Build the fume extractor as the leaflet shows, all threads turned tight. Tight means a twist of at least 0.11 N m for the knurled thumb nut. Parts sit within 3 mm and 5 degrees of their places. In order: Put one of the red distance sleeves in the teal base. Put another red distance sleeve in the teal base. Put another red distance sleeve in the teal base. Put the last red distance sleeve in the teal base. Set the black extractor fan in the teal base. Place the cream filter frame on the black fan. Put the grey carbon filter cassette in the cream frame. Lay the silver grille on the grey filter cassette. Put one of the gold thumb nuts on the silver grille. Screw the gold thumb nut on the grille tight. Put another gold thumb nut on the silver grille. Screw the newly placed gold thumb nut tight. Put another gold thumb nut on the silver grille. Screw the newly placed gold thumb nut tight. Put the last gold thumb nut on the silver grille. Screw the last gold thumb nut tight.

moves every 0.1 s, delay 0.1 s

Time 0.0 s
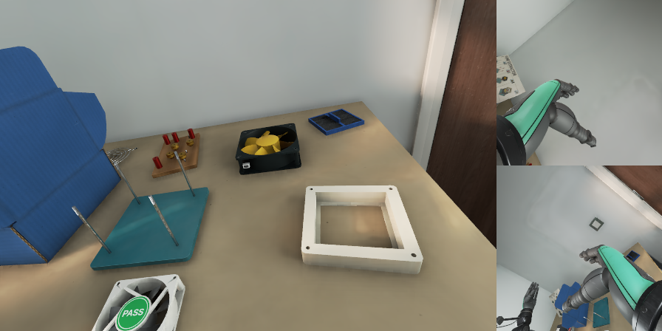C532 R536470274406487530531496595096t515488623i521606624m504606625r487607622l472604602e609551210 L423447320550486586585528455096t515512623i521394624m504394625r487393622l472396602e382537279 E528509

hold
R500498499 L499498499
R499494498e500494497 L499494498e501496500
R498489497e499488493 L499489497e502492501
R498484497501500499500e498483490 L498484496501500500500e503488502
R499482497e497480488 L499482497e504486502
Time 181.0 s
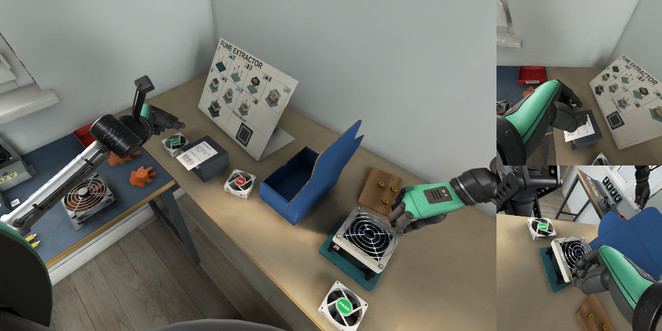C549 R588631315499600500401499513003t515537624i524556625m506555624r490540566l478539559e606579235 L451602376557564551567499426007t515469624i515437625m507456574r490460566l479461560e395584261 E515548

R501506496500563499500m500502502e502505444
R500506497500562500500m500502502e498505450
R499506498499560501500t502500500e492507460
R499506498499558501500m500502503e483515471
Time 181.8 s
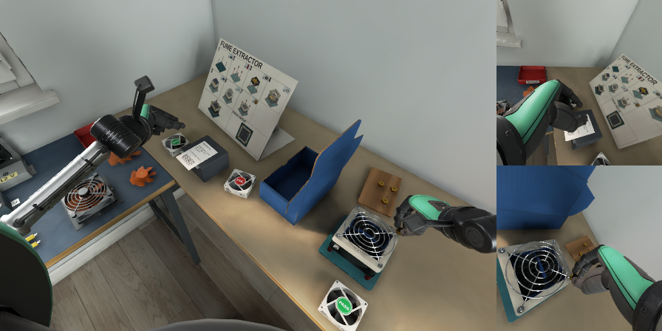C548 R588631316500600500522500597003t515538624i524556625m506555624r490540566l478539559e596590208 L451602376557564551567499426007t515469624i515437625m507456574r490460566l479461560e394584262 E515548

R498506499499565501500m501504503
R498506500500564501500
R498506500500564500500t499500500e456512547
R497505500499549500500e473503539
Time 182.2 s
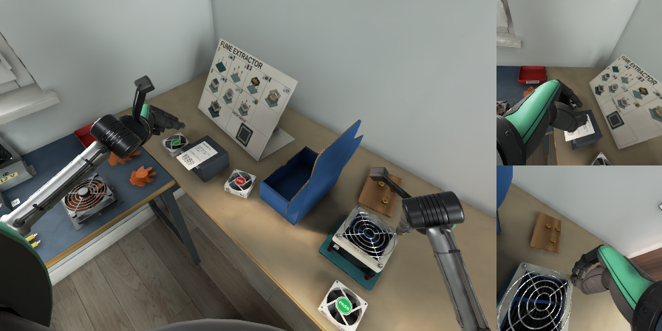C548 R589632316500600501590500543004t516538624i524556625m507556625r490540566l478539559e573603219 L451602376557564551567499426007t515469624i515437625m507456574r490460566l479461560e395584262 E515548

R497505500499525500500m500504503
Rm500503503
R499506500
hold
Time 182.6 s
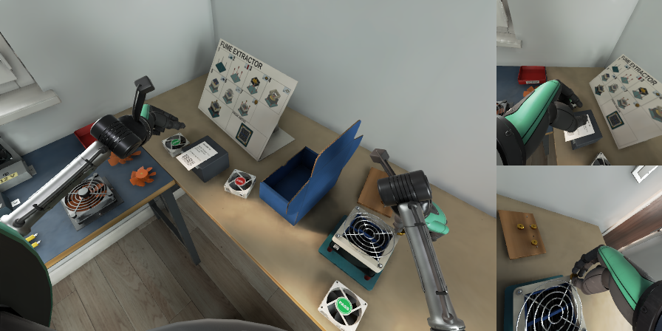C548 R588632316500600500599500512004t515538624i524556625m506557625r490540566l478539559e566604230 L451602376557564551567499426007t515469624i515437625m507456574r490460566l479461560e395584262 E515548

hold
R499503500
R499498500500500501500
R500496500500483501500
R501495500501459501500m500501501
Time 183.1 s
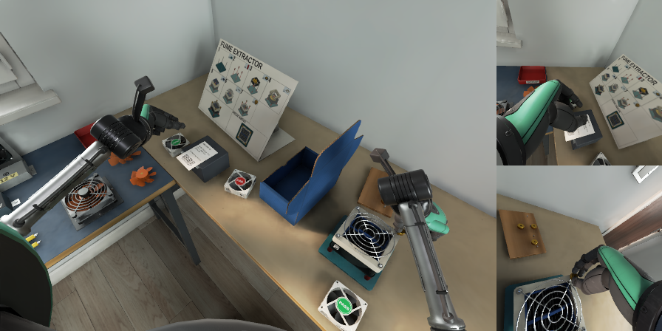C548 R588631315500600499599500513005t515537624i524556625m506558627r490540566l478539559e566604230 L451602376557564551567499426007t515469624i515437625m507456574r490460566l479461560e395584262 E515548

R502496499501443501500m500498498e544490454
R501497498501438501500m500497498e552481455
R501498498501437500500m500498498
R500498499501437501500
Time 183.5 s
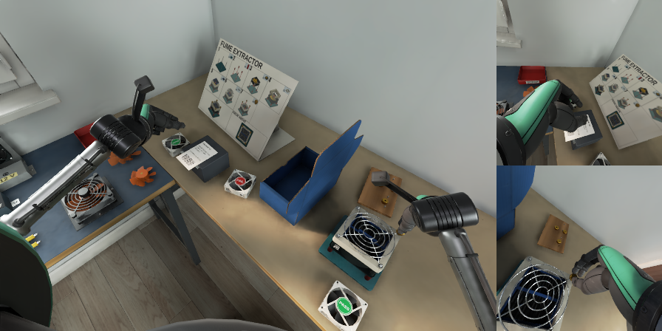C548 R588630315500600498568502573004t515537624i524556625m506557626r490540566l478539559e581600215 L451602376557564551567499426007t515469624i515437625m507456574r490460566l479461560e394584262 E515548

R501498500501438501500
R502498501501439501500
R502498501501441502500e536467512
R503498501501443502500
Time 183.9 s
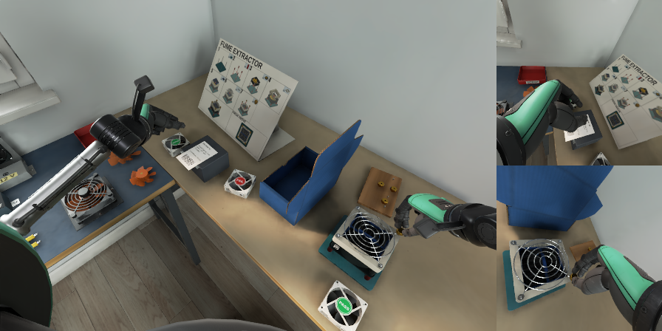C548 R587630315501600498486502599004t515537624i524556625m506556625r490540566l478539559e603585208 L451601376557564551567499426007t515469624i515437625m507456574r490460566l479461560e394584262 E515548

R502499501500442502500
R501498501500440501500
R500500501500437501500
R500505502500437501500
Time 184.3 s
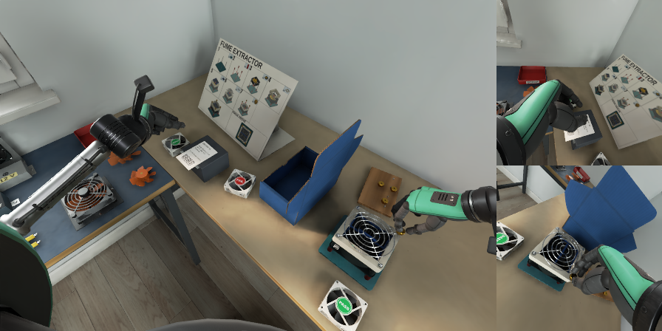C548 R588630315501600499418501557004t515537624i524556625m506557625r490540566l478539559e609579221 L451601376557564551567499426007t515469624i515437625m507456574r490460566l479461560e394584262 E515548

R500508502500459501500
R500507500500505501500
R500506498499544500500
R501505497499561500500e505506445
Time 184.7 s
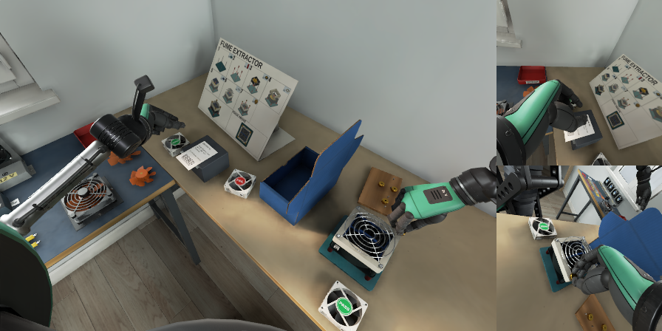C549 R588631315500600501401499511003t515537624i524556625m506555624r490540566l478539559e607579233 L451602376557564551567499426007t515469624i515437625m507456574r490460566l479461560e395584261 E515548

R501505497499564500500m500502502e502503446
R499505498499562500500m500502502e490511453
R499505498500561500500m500502502e478521463
R498505498500561500500e467529473
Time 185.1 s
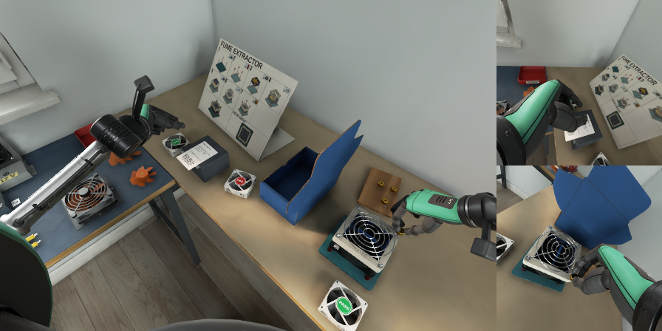C548 R588632316500600500443500582003t514538624i524556625m506556624r490540566l478539559e607581214 L451601376557564551567499426007t515469624i515437625m507456574r490460566l479461560e394584262 E515548

R498505498500562500500t501500500m500503503e457535486
R498505499499563501500t502499500
R499505499499564501500
R499506499499564500500
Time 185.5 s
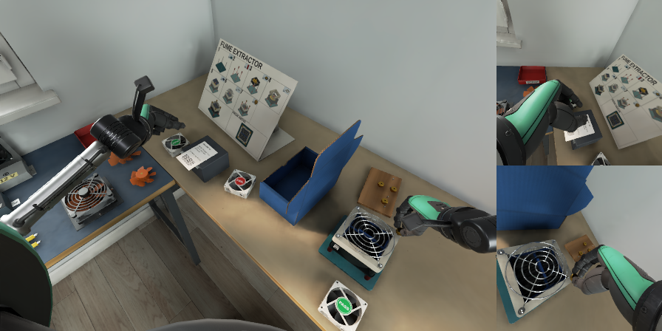C548 R588632316500600500525500597003t515538624i524556625m506556624r490540566l478539559e591594208 L451602376557564551567499426007t515469624i515437625m507456574r490460566l479461560e394584262 E515548

R498505500500564500500t499500500m501503503
R498503500500564500500e457513546
R498500500500550501500e477504540
R499497500499506500500
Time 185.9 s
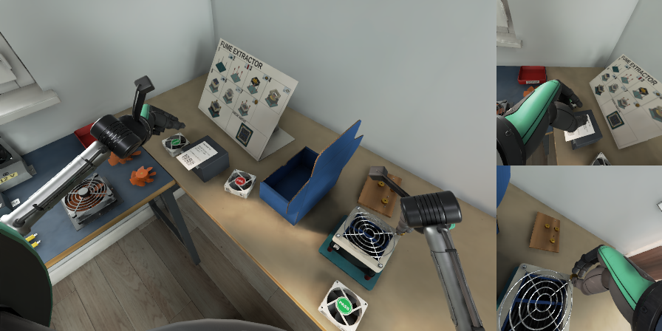C548 R588631316500600500591500542005t515537624i524556625m506557625r490540566l478539559e570604222 L451602376557564551567499426007t515469624i515437625m507456574r490460566l479461560e395584262 E515548

R500494500499463500500
R501494498500441500500e548485457
R501496497501437501500m500499499e554476458
R501498498501437501500m500498498e556468467
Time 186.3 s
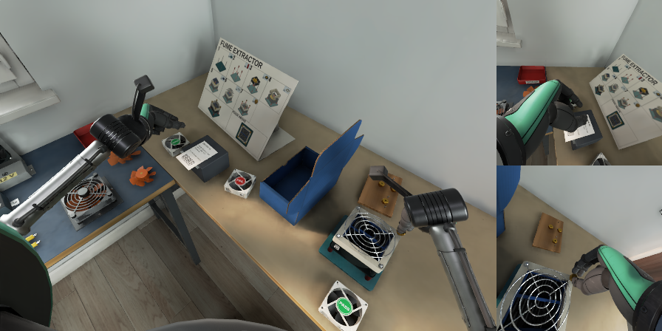C548 R588630315500600498576501565005t515537624i524556625m507559627r490540566l478539559e578601216 L451602376557564551567499426007t515469624i515437625m507456574r490460566l479461560e395584262 E515548

R500499500501438501500
R501499501500439501500
R502498501500440502500e542462506
R503498501501440502500
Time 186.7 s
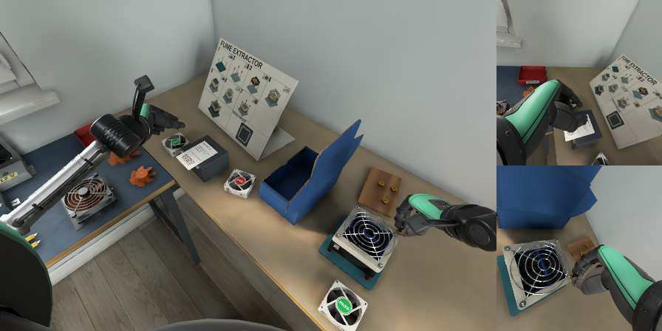C548 R587630315501600498497502600004t515537624i524556625m507557625r490540566l478539559e600587208 L451601376557564551567499426007t515469624i515437625m507456574r490460566l479461560e394584262 E515548

R502498501501440502500
R502498501501439501500e505495541
R501499501500438501500
R500504502500437502500
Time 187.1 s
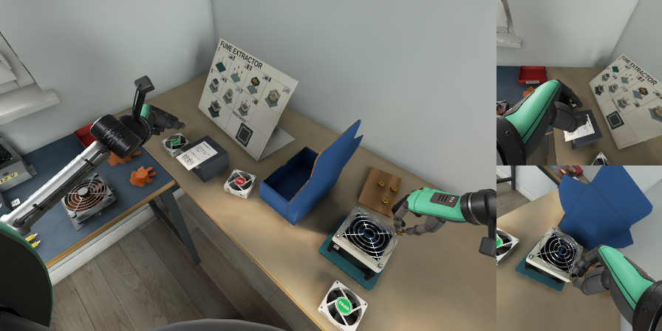C548 R588630315501600499423501564004t515537624i524556625m507557625r490540566l478539559e608579219 L451602376557564551567499426007t515469624i515437625m507456574r490460566l479461560e394584262 E515548

R500507502499445501500
R499507501500486501500
R500506499500532500500
R501505497499557499500m499502501
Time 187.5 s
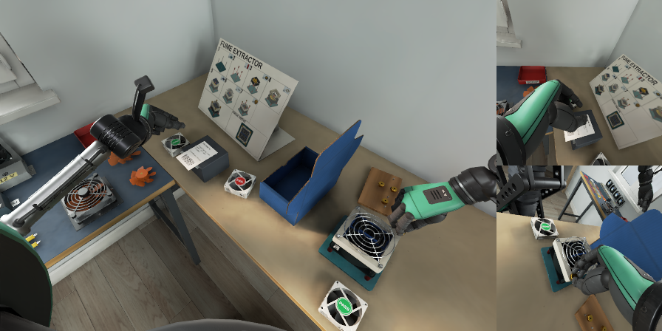C548 R588632315499600501400499506003t515537624i524556625m507555624r490540566l478539559e606579235 L451602376557564551567499426007t515469624i515437625m507456574r490460566l479461560e395584261 E515548

R501505497499563500500m499503502
R500505498499563500500e497506451
R499505498500562500500t501501500i500499500m500503502e482518459
R499505499500561500500t501506498i499497499m501500500r500500499l501500499e470527469
